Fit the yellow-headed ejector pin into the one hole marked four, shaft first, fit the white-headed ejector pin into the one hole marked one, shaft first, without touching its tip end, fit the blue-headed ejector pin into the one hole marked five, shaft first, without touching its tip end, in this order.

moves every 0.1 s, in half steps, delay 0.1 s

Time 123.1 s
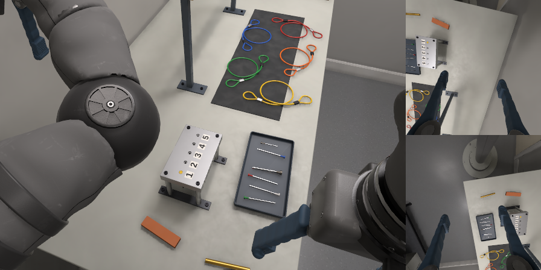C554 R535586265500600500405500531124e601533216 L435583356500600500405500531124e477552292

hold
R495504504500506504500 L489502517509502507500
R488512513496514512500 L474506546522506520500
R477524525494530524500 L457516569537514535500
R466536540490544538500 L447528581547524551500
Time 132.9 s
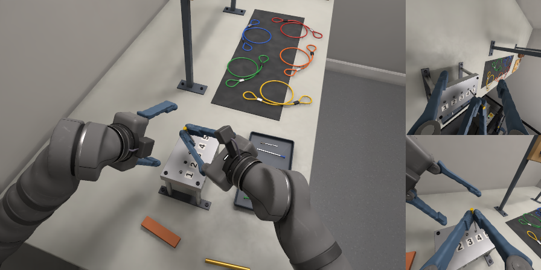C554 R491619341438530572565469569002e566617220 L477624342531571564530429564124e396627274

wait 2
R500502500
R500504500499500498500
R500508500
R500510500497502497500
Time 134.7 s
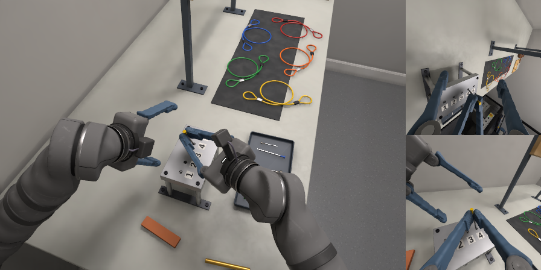C554 R490622341439532572565469569002e565618220 L477624343531571564530429564124e396628273

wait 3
R499502498
hold
hold
R499504498
R500504500496500501500
R503504501493500505500
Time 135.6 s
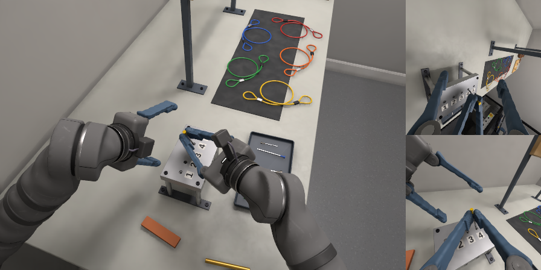C554 R490622341439532572565469569002e565618219 L477624343531571564530429564124e396628273

R503502503489500510500
R507502506486500514500
R507502508482500515500
R507504508479500518500
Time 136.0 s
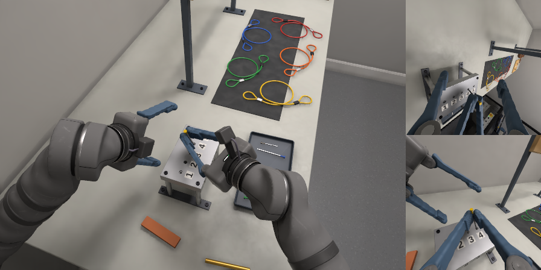C554 R491622341437532571567475570002e565617220 L477623342531571564530429564124e396628273

R508504510477500519500
R510504509478500521500
R510506509479500518500
R507506508484500514500
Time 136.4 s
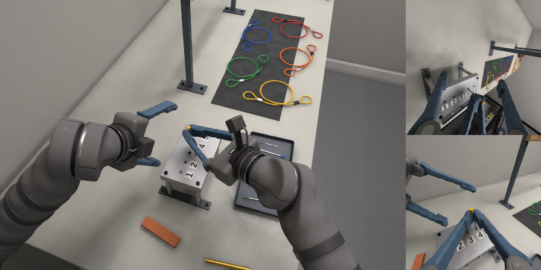C554 R492622343434533567568489572002e565616222 L477623342531571564530429564124e396628273

R506506504488500509500
R503506503
hold
hold
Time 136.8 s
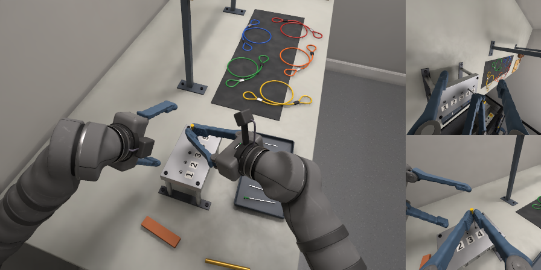C554 R493622344432534565569499573002e565615224 L477624343531571564530429564124e396628273

hold
R500502500
hold
R500504500
R500506500
R500510500
R500514500
R500516500498500501500
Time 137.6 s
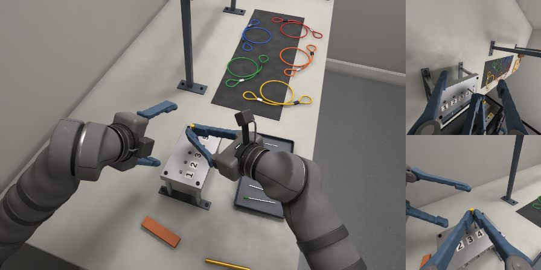C554 R493623344432534565569499573002e565615224 L477623342531571564530429564124e396628273

R500514500
R498514501
R498514501500500500500
R500514500
